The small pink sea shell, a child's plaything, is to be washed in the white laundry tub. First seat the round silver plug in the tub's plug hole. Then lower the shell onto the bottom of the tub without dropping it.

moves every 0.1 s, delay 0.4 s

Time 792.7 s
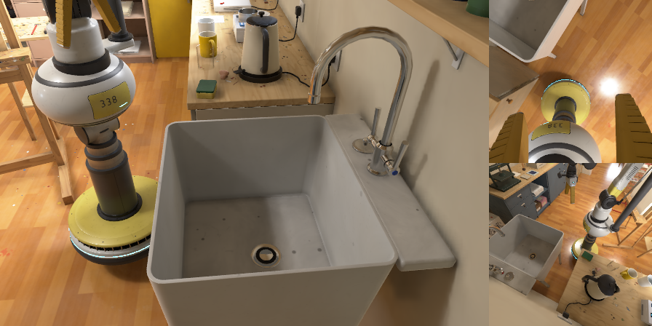C538 R408577472500600500436500423111e354482564

hold
R500502500
R500508500e500508500
R500516500e500517501
R500522500e500522500
R500526500e501521498
R500525500e501521499
R500523500e500521500
R500520500e500521500
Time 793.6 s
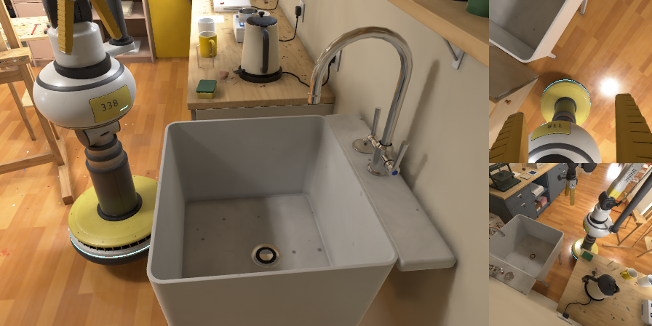C538 R408582472500600500436500423111e354486563

R500520500e500521500
R500521500e500521500
R500521500e500522500
R500519500e499522501
R500515500e498522503
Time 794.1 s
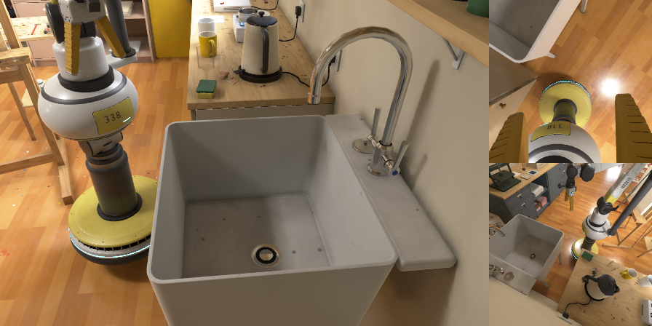C538 R408594472500600500436500423111e354497563

Re499513502
R500502500
hold
hold
hold
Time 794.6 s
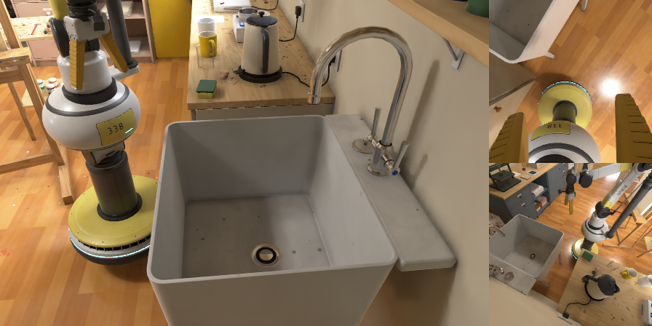C538 R408604472500600500436500423111e354508563

R515503499499497500500
R531506498497494499500
R545508497496493499500
R552508496496493498500
R558509495496493497500
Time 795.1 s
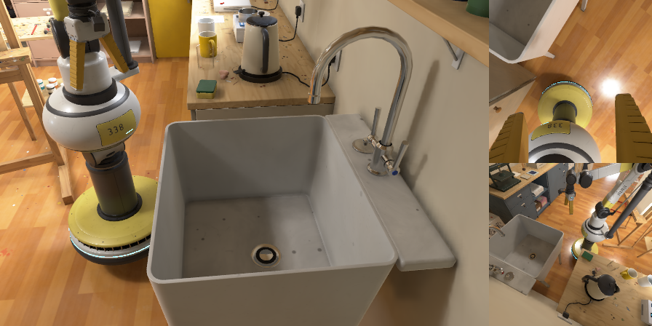C538 R408604472500600500437500423111e354509564

R561510495496493496500
R561510496496494495500
R561510496496495495500
R562510495496496495500
R561509495496498494500
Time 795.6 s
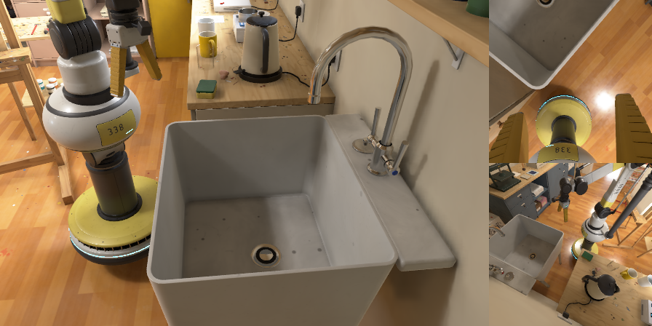C538 R435608470502600493447495415111e359506549

R562510495497498494500
R562510495497499494500
R562510495497499494500
R562509495497500494460
R563510494497500494460
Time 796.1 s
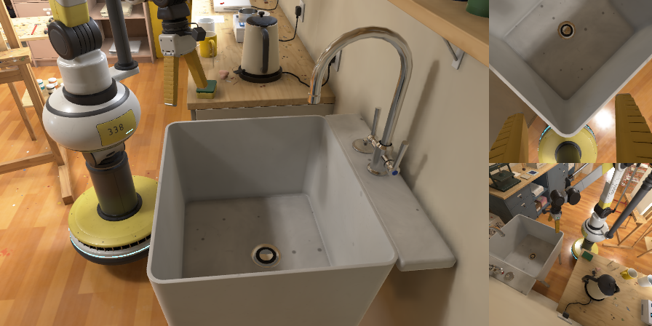C538 R467614468510598486453492412111e376506535

R563510494497501493460
R563510495498501493500
R561509495498501493500
R563509493498502493460
R563509494498502493462
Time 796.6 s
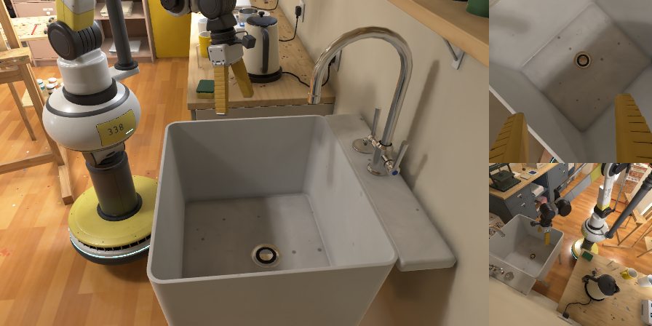C538 R500619465518596481452491412111e397512525

R561509494498502493500
R561510494498503493500
R560510493498503493500
R560510493498502493500
R555509495499502493500
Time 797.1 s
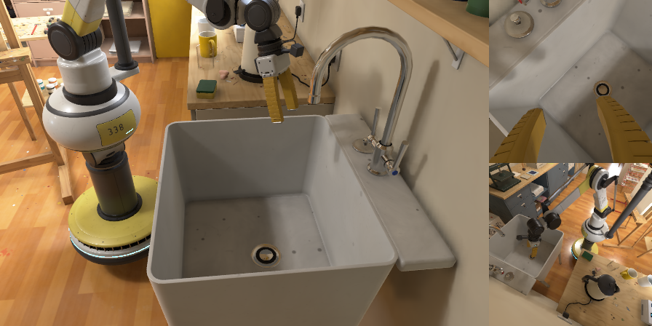C538 R532624462527593477449494414071e418524519

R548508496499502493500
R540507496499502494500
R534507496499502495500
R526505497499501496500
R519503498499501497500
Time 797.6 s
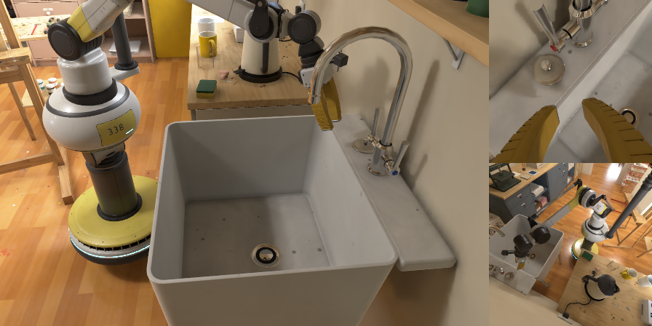C538 R562629460535590474444497417035e438543515

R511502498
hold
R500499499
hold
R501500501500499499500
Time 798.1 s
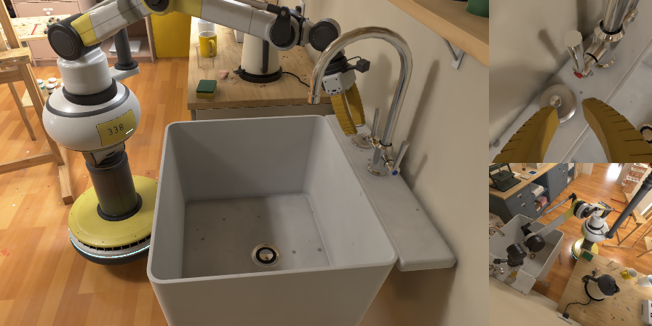C538 R577632459539588472442500419035e447559513

R504501506500495500500
R507503511501492501500
R509506511501493501500
R509509507501495501500
R509511502
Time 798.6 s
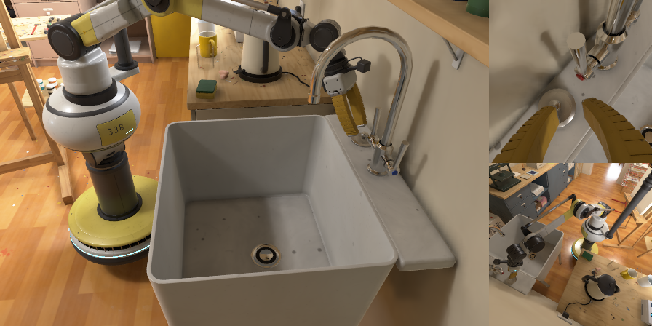C538 R578632459540587472443500418035e448560513

R509512498
R507510497
R505508498
R503504499
hold
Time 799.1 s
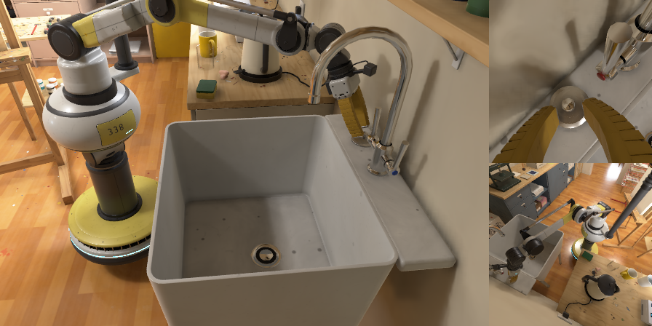C538 R582636462541588477451500413035e450566513

hold
R499500500500500499477
hold
hold
hold
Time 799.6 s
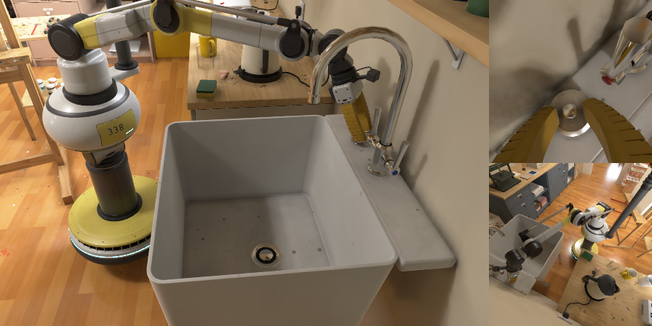C538 R584639461541588477451500413035e452573512

hold
hold
hold
R500500500500500501493
hold
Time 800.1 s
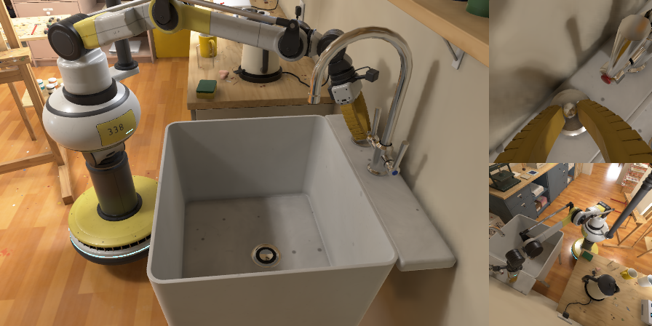C538 R584639462542588477451501413018e452571512

R501501500
hold
hold
R496492502
R490483505
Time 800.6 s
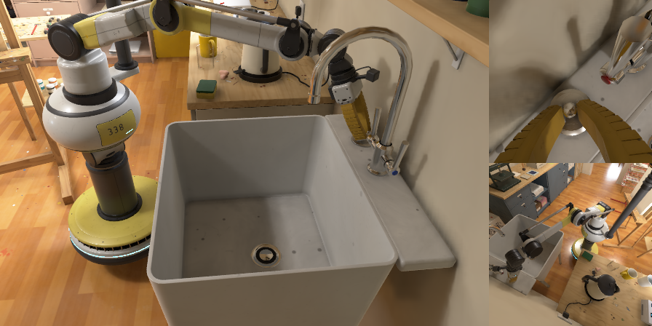C538 R584639462541588477451500413018e452572512

R481475508
R474473509500499500500
R465476508
R458482506
R456492502
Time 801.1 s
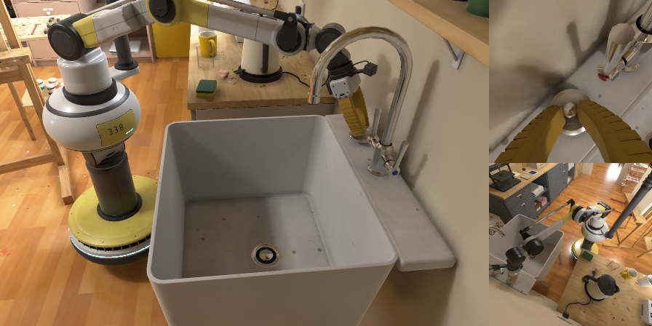C538 R581634463541588477451500413017e450566513

R456502496
R459514488
R461523483500502502500
R465531478
R469535476501503501500
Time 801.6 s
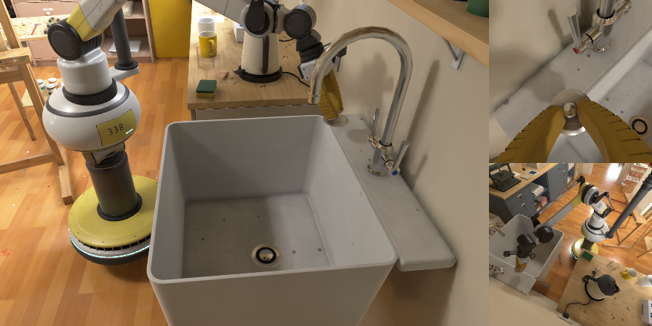C538 R561625466543587477452500412017e435540517

R474539474501503501500
R477539474500503501500
R479541474500503501500
R479541473500503501500
R480541474500503501500
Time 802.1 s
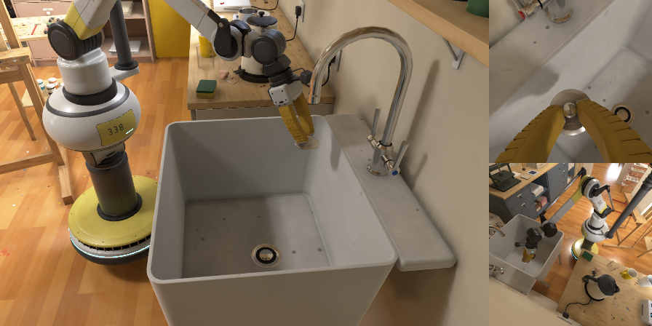C538 R542640456542588476449501414017e428533513

R480541474500503501500
R480542474500504501500
R481541475
R482540476500503500500
R483538477500503500500
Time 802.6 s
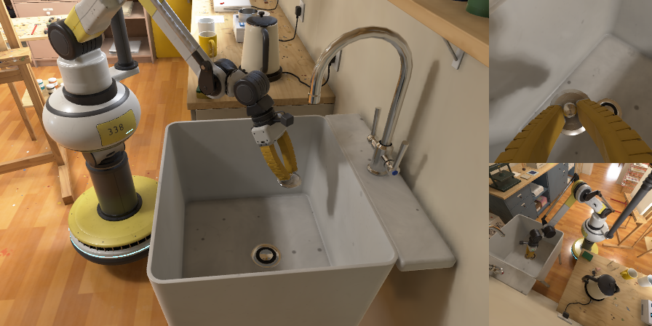C538 R531662442540588473444500417018e431542504

R485534480500503501500
R487530483
R490524487500501501500
R492519490500501500500
R496510495
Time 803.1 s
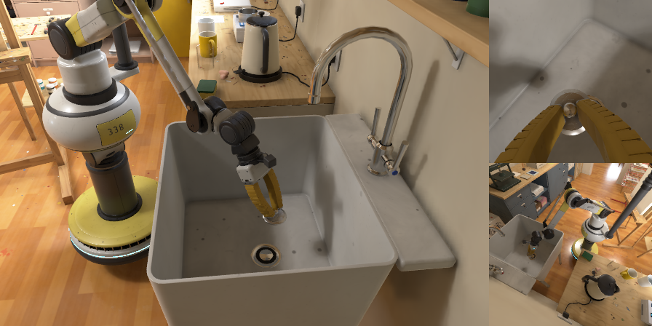C538 R521684429539588471440500420018e435555493

hold
hold
hold
R500512500
R500525499
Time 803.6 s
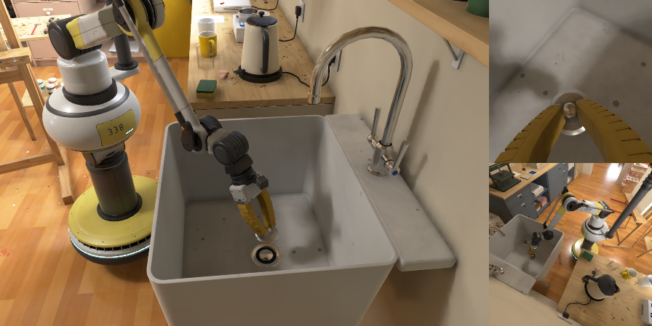C538 R517694423538588471439500421017e436564487

R501532499
R500532500
R500529500
R500526500
R500520500
R500516500
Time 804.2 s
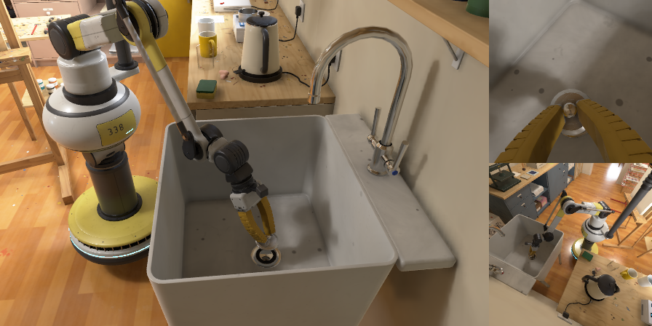C538 R517702423538588471439500421017e438571486

R500512500
R500508500
R500504500
hold
hold
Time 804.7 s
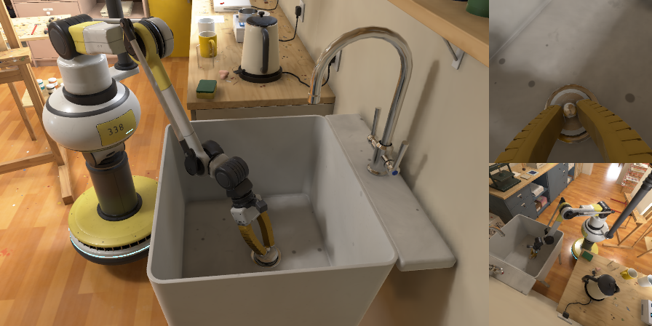C538 R517715423538588471439500421017e440583484

R500500500500500500492
hold
R500501500500500500504
hold
R500500500
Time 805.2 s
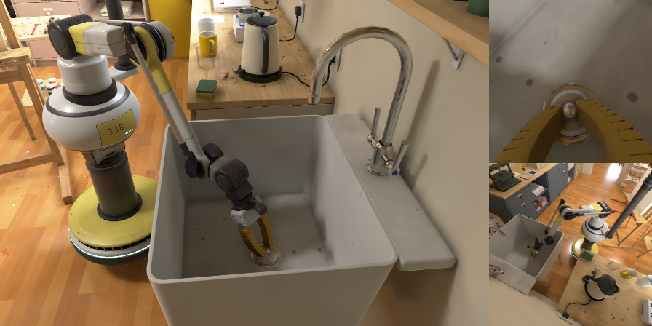C538 R518716423538588470439500421018e440584484

hold
hold
hold
R500500500500500500519
hold
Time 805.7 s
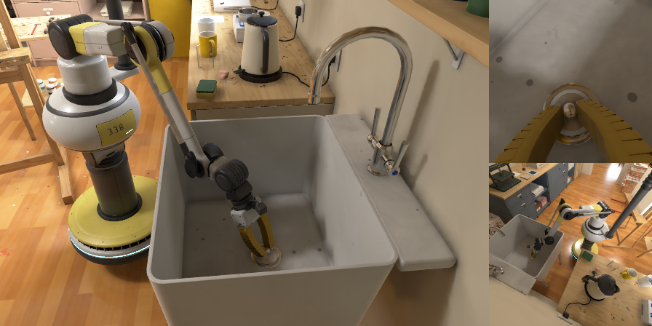C538 R517716423538588470439500421018e440584484

hold
hold
hold
hold
R499488501
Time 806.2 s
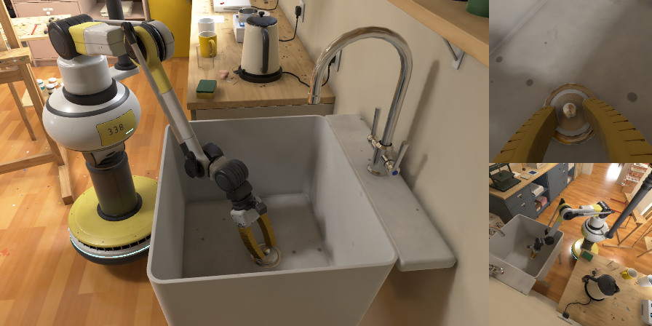C538 R517716423538588470439500421036e440584484

R499475502500500501500
R503461503500498501500
R509452504500496502500
R514448507500493502500
R517448511500490503500
R513446518500488503500
R507444525500487504500
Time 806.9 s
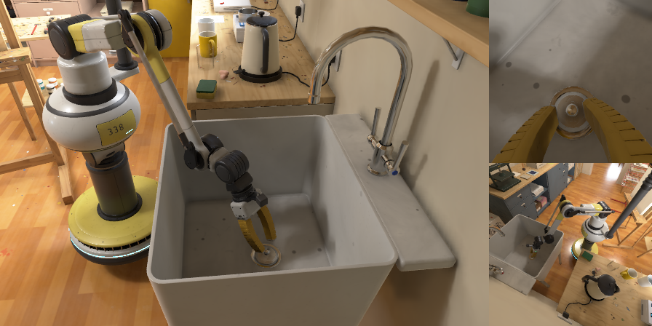C538 R518707424538588471439499420036e439575485

R500447532500487503500
R496450535500487503522
R491450538499486503500
R488454540500486503500
R486455542500486503500
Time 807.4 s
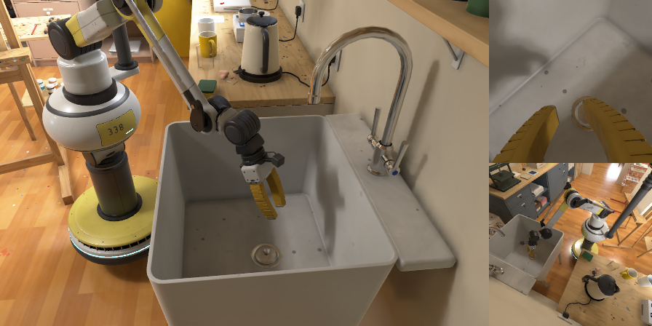C538 R524678432536591478455496411036e434554493

R484455543500486503500
R483458543500487503500
R481459543501486503500
R480459544501486502500
R480461545501486502500
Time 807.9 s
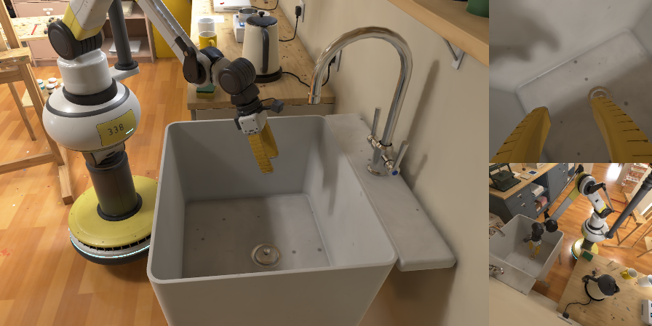C538 R519652452535592486478494403058e422531507

R480464547500485502500
R480467549500484503500
R479471552501482503500
R481476554501481502500
R481481558501479502500
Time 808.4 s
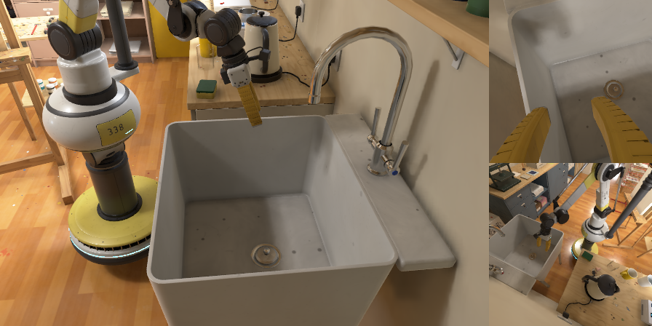C538 R509629475533594495503493400058e405515522

R481486559501479502500
R483492560501477502500
R483497562502476502500
R485503563502475502500
R486508561502475502500
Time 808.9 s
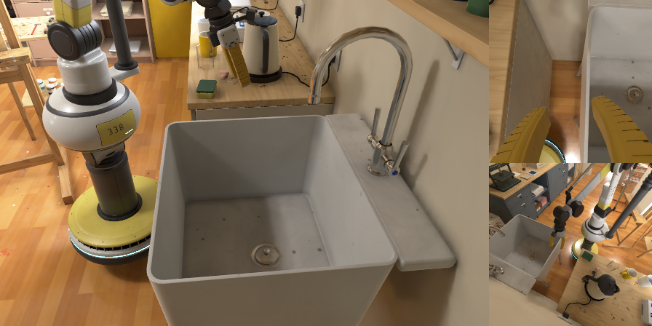C538 R498615503529595505536493407058e386508534

R487513561502475502500
R488518562502475502500
R490522560502475501500
R491525559502475501500
R492528557502475501500
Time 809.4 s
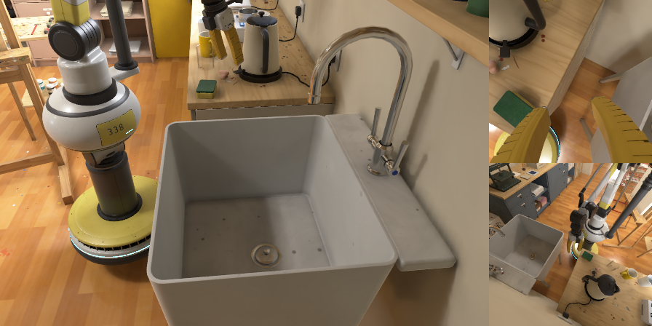C538 R490614535522596516571496430058e378506539

R493530555502476501500
R494531552502478501500
R495530548502480501500
R496526540502483501500
R497524534502486501500
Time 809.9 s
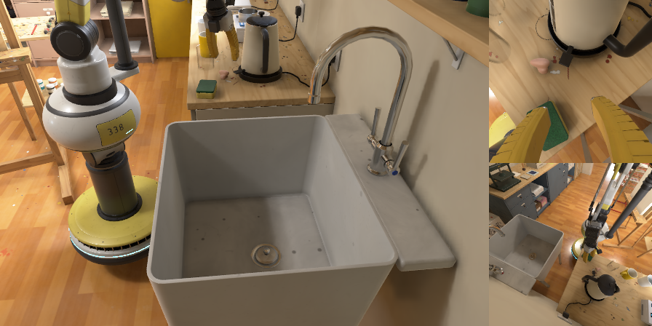C538 R484626567511596525595498468058e386507543

R498520527501489501500
R498516521501491501500
R499509512
hold
R500500500
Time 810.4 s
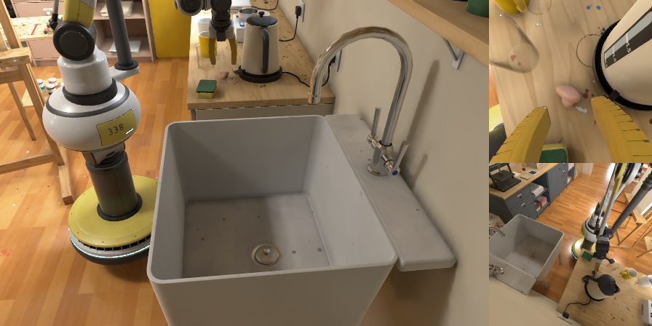C538 R481640590500596528600499501058e402513550

hold
R500501500500499500492
R500505500496497499500
R500510499492495499500
R499516499491495499500
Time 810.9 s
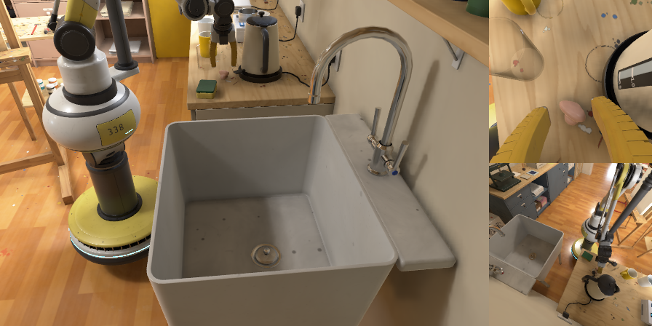C538 R481645596497596529600500509058e407515553

R499520498491495499500
R499519499494497499500
R500515499497499499500
R500511498
R500508499
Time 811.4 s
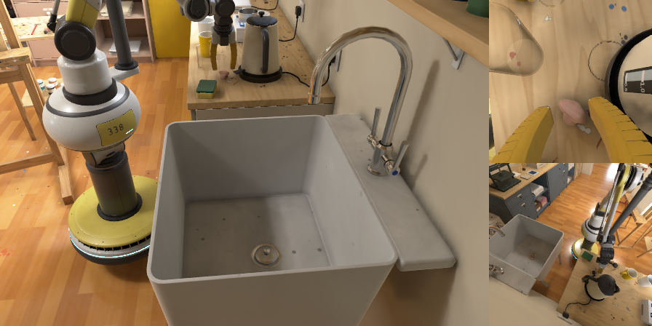C538 R481649595497598520599500515051e409517556

R500505500
hold
R500500500500500500490
R500500500500500500490
R500501500500500500490
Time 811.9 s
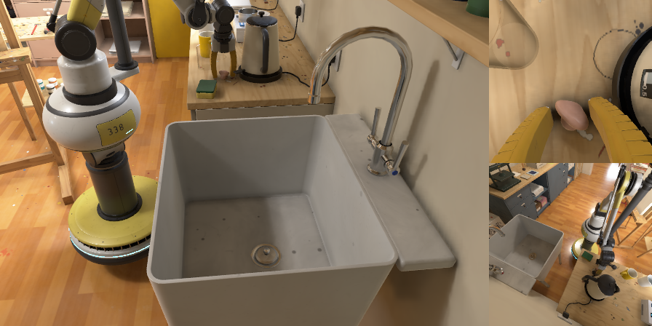C538 R481656595498599515598500518051e414520559

hold
R501501500500500500490
R501500500500500500490
R501500500500500500490
R500500500500500500490
